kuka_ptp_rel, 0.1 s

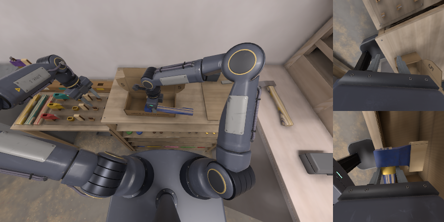R joints -17 52 34 94 -46 65 -9, 401 69 107, -1 0 -100, 99 -15 -1, 39. L joints 70 33 62 91 144 -77 -119, 414 399 153, -5 -24 -97, 89 -45 7, 47. Torso joints 576. Base. Head 1 60. Camera 40 3 693, 50 1 -87, 2 -100 0

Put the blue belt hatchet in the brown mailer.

R: PTP_REL {A1 -1.87, A2 2.92, A3 0.38, A4 -4.41, A5 -0.55, A6 1.55, A7 -1.68}
R: GRIP(0.9)
L: PTP_REL {A1 -0.02, A2 0.04, A3 -0.03, A4 0.03, A5 -0.04, A6 0.05, A7 0.03}
